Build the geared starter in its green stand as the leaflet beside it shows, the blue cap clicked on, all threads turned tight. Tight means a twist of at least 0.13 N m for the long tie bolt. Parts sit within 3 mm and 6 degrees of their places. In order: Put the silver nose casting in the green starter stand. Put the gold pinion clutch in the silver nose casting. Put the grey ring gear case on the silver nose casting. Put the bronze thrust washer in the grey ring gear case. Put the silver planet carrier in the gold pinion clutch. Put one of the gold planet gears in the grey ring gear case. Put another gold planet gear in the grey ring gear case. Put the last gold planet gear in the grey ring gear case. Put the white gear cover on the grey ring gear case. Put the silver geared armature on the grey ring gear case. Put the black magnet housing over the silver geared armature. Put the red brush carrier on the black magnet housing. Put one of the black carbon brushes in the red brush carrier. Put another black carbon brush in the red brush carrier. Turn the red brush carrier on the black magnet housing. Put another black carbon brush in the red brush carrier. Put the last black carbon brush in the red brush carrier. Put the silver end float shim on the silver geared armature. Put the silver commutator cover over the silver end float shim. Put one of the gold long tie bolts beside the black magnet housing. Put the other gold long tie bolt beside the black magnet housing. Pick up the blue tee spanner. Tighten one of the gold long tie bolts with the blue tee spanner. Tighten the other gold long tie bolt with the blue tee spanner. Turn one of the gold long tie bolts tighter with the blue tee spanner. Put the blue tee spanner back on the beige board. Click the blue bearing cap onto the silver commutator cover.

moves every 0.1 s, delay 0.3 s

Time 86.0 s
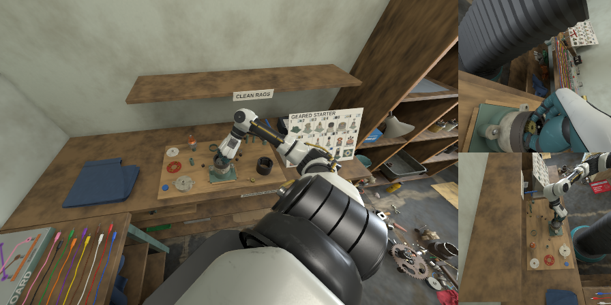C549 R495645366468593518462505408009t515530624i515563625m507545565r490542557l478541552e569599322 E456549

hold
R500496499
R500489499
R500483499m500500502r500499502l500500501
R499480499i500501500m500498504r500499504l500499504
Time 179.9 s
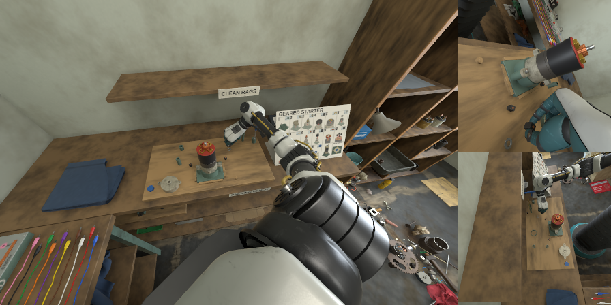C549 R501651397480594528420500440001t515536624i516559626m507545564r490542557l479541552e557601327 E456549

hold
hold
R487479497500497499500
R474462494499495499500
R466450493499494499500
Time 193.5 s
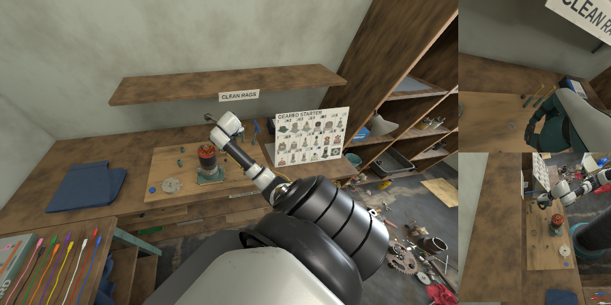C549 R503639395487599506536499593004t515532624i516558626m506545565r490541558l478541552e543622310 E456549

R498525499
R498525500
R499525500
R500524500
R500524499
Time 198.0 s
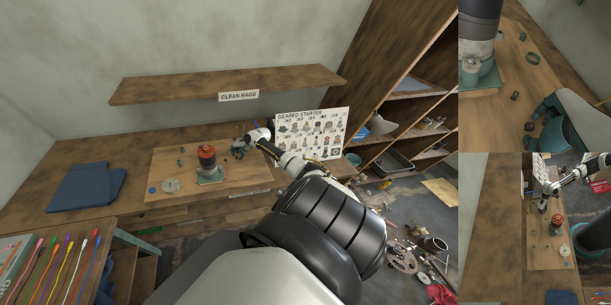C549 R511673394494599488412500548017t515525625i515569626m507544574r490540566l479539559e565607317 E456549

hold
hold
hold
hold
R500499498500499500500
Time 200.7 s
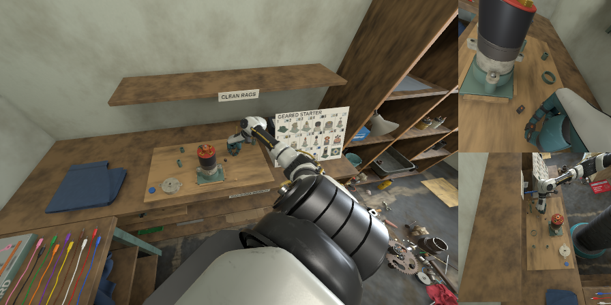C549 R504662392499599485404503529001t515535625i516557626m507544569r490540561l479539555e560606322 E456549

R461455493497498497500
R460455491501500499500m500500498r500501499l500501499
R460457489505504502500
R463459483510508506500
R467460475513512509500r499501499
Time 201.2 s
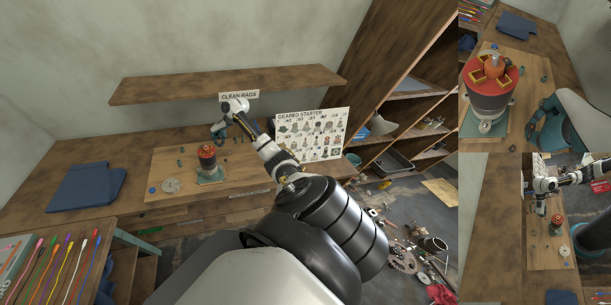C549 R483638389506598479404511524001t515535625i516557626m507544565r490541559l479541553e542607328 E456549

R475463464515514511500
R483465455515514512500
R491474451510513509500
R498486451503513503500
R503502462496511495500
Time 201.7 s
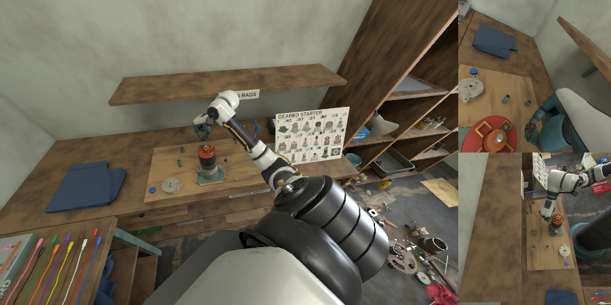C549 R468619376490599502410490543001t515535625i516557626m507544564r490542558l478541552e546614320 E456549

R506518478491507490500
R506522492490503490500
R503514499
hold
R500499499500500499500
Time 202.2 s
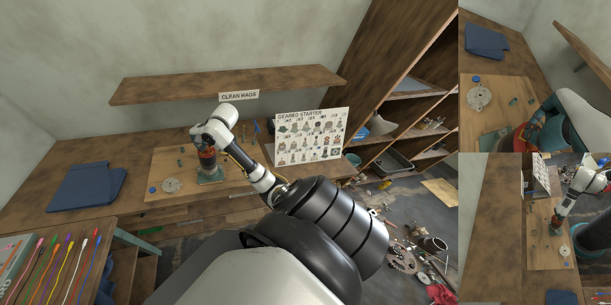C549 R470620361495600500418496557001t515535625i516557626m507544564r490542558l478541552e541622310 E456549

hold
hold
hold
hold
R501499501505502506500
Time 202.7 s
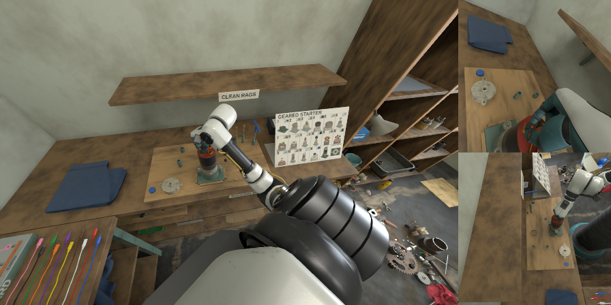C549 R471622361498600497418500557001t515535625i516557626m507544564r490542558l478541552e539623309 E456549

R503499502509504512500
R505499500510503514500
R504499497508501512500
R501501497505500507500
R498503498502500503500
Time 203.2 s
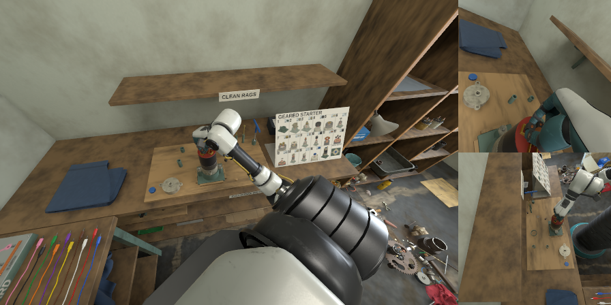C549 R471622362488599504421488559001t515535625i516557626m507544564r490542558l478541552e547622307 E456549

R497503499
R498501499
R499499500497500495500
R498499501493500490500
R496499502491500487500
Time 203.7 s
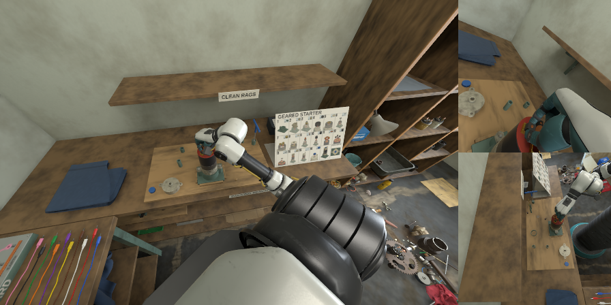C549 R471623362479597510422477559001t515535625i516557626m507544564r490542558l478541552e559620304 E456549

R495500501491500487500
R496499500494500491500
R497499499
hold
hold
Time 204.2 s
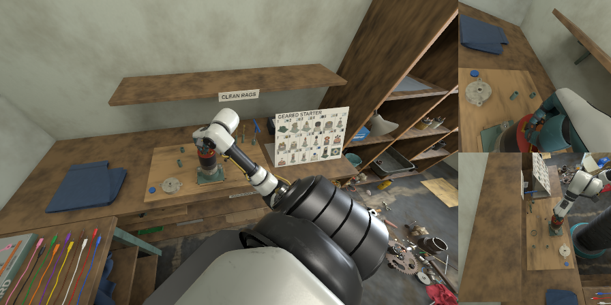C549 R471624362496600498420498560001t515535625i516557626m507544564r490542558l478541552e544623307 E456549

hold
hold
hold
R499499499
Rt501507498i501494498
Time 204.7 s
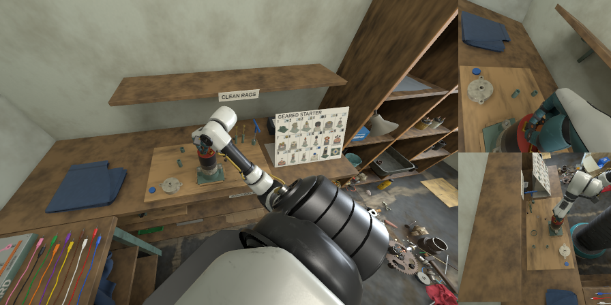C549 R471624362498600497420500560001t515535625i516557626m507544564r490542558l478541552e539624308 E456549

Rt500502499i500498499
Rt500499500i500501500
Rt500497500i500503500
Rt500495500i499505500
hold
Rt500498500m500500502r500499502l500499502
Rm500500504r500499504l500499504
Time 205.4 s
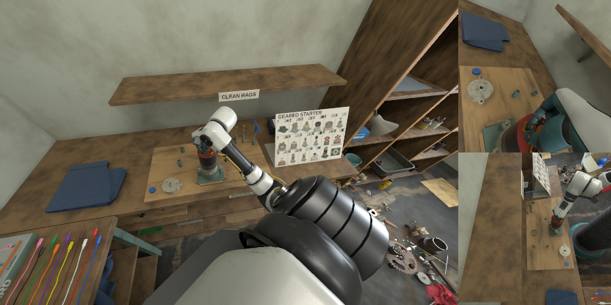C549 R471624362498600497420500560005t515533625i516560626m507544564r490542558l478541552e539624308 E456549

R499497499t500501500
R499491499m500498505l500500503
R499484499m499498505r500500502
R499480499l500500502
R499481499m500500502r500500502l501500501
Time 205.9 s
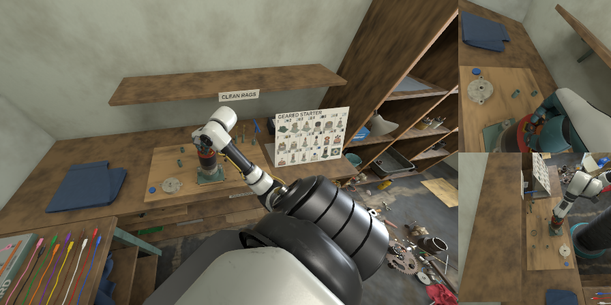C549 R471624362498600497420500560009t515530625i515564626m507544568r490541561l478540556e539624308 E456549

R499487499m500501502r500500502l501500501
Rr500500502
Rr500500502l500499501
Rm500501501
hold
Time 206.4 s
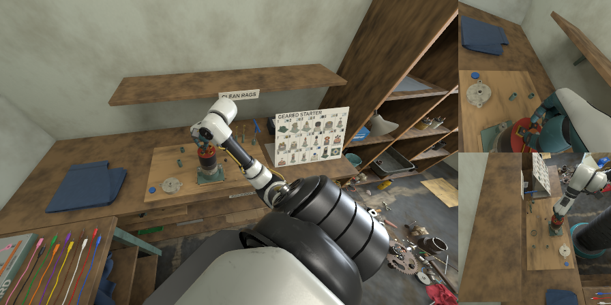C549 R471617362498600497420500560008t515530625i515564626m506542573r490541564l478540558e538621312 E456549

B503500503
Rl501500500 B510501512
Ri500499500 B521502526
B531503539
B538503547
B543504553
B544505554
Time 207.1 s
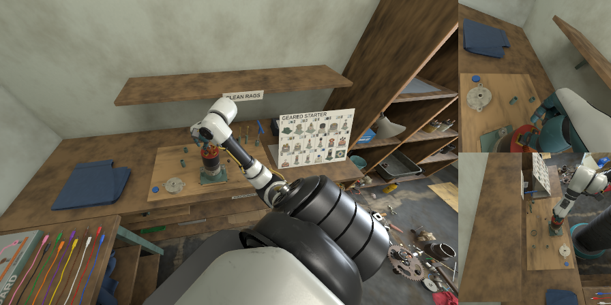C549 R470616363497600498420499560008t515530625i515563626m506544574r490541566l479539559e536621314 E456549

B542505552
B536504545
B527502534
B517501521
B507500509
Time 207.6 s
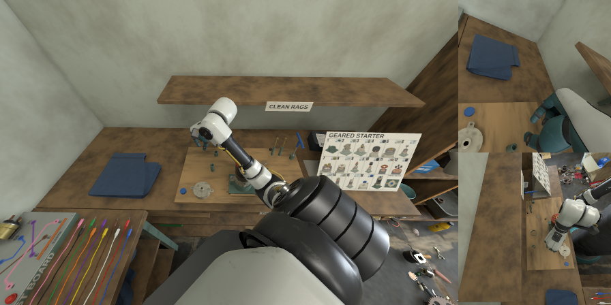C549 R471617362498600497420500560008t515530625i515563626m506544574r490541566l479539559e538621311 E456549

hold
hold
hold
hold
hold
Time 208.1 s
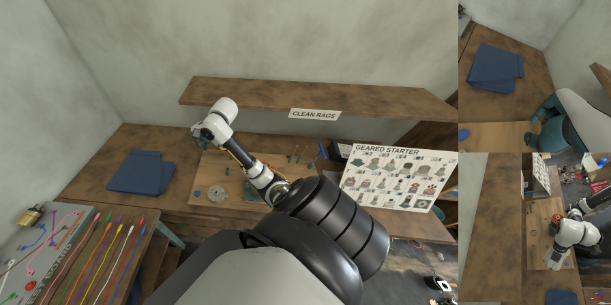C549 R472617361498600497420500560008t515530625i515563626m506544574r490541566l479539559e540621312 E456549

hold
hold
hold
hold
hold
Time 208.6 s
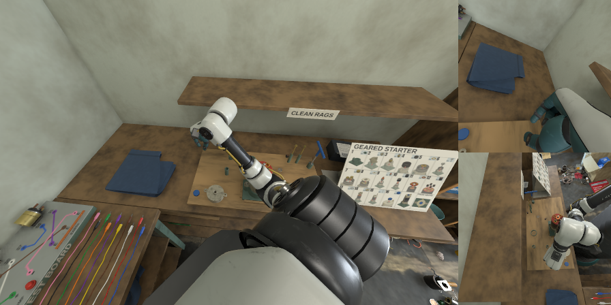C549 R471617362498600497420500560008t515530625i515563626m506544574r490541566l479539559e538621312 E456549

R499498499e502501505
R499497499e501505509
R499498499e501508513
Re500509515
Re499509516
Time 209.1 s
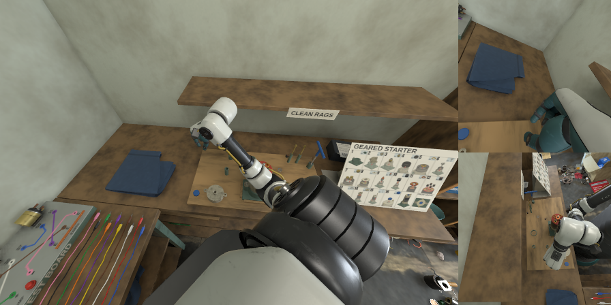C549 R471616362498600497420500560008t515530625i515563626m506544574r490541566l479539559e538621312 E456549

Re499509516
Re500508515
R499498499e500507514
R499499502500500500500
hold
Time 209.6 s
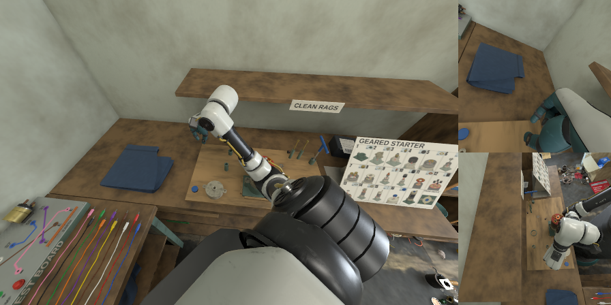C549 R472607361498600497420500560008t515530625i515563626m506544574r490541566l479539559e537617318 E456549

R499501500
hold
hold
R505499517
R510499533
R510498530
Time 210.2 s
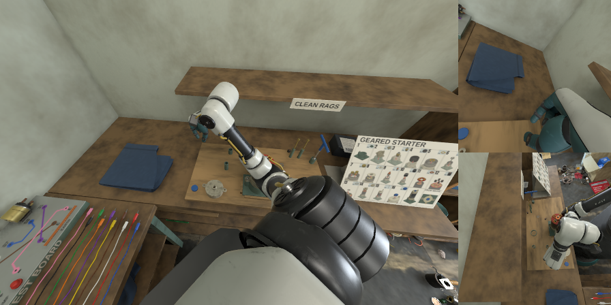C549 R472606361498600498420500560008t515530625i515563626m506544574r490541566l479539559e537617318 E456549

R504499512
hold
hold
hold
hold
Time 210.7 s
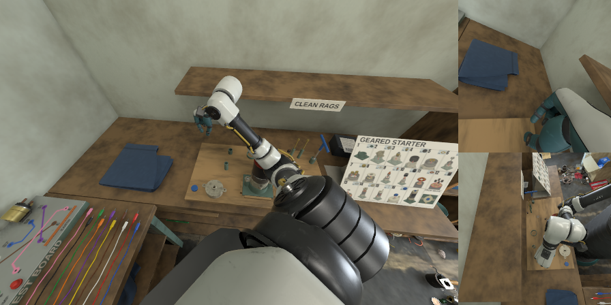C549 R475606371498600497420500560008t515530625i515563626m506544574r490541566l479539559e546610324 E456549

R499498500
Re501502504
Re500505507
Re500508509
R498501503
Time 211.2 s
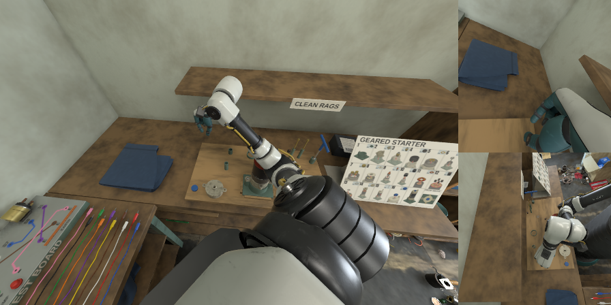C549 R476606371498600498420500560008t515530625i515563626m506544574r490541566l479539559e546610324 E456549

Re499503504
R499502508
hold
hold
R499501503500500500500
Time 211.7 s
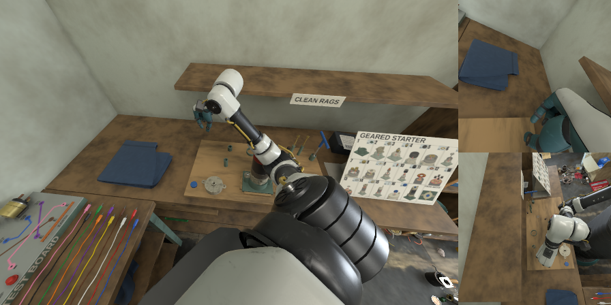C549 R476601372498600498420500560008t515530625i515563626m506544574r490541566l479539559e545608329 E456549

hold
R500500501
R500499499
R501499497
R502498494
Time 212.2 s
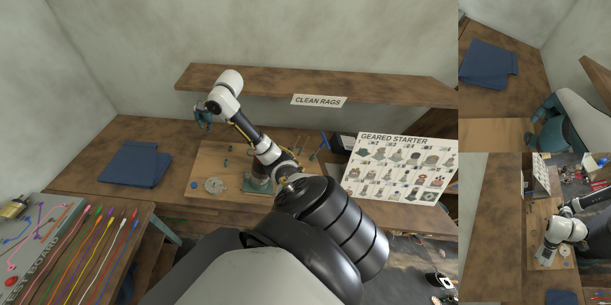C549 R476602372498600498420500560008t515530625i515563626m506544574r490541566l479539559e546608328 E456549

hold
R499500504
hold
hold
E493501
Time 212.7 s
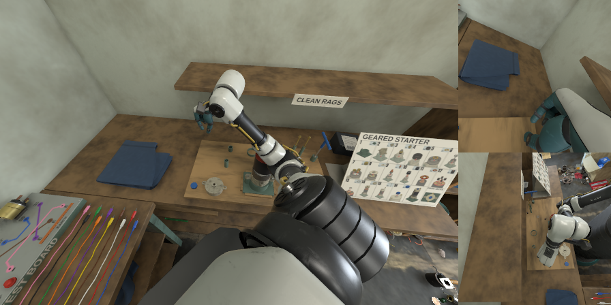C550 R477601369498600498420500560008t515530625i515563626m506544574r490541566l479539559e549607326 E456549

E471501
E443502
R498500501 E422503
E423503
E446502
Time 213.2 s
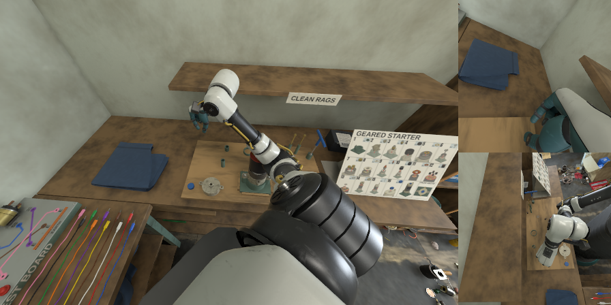C550 R465602367498600498415500553008t515530625i515563626m506544574r490541566l479539559e539607330 E451549

hold
hold
hold
hold
hold
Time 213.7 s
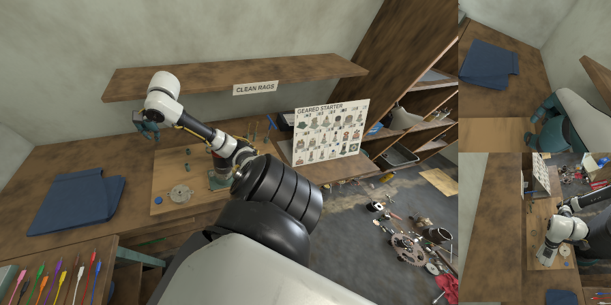C550 R430602352499600498404500528008t515530625i515563626m506544574r490541566l479539559e512607337 E435549

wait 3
R498500500e503497497
Re505494494
Re506491491
Re507491490
R499500498e508489489
Re509488489
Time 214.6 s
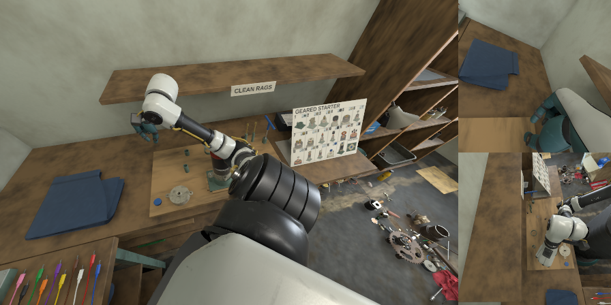C550 R429604352499600497404500528008t515530625i515563626m506544574r490541566l479539559e512608336 E435549

R500499498e509487490
Re508489492
Re507490494
R500499499e506492496
R499498499e504494498
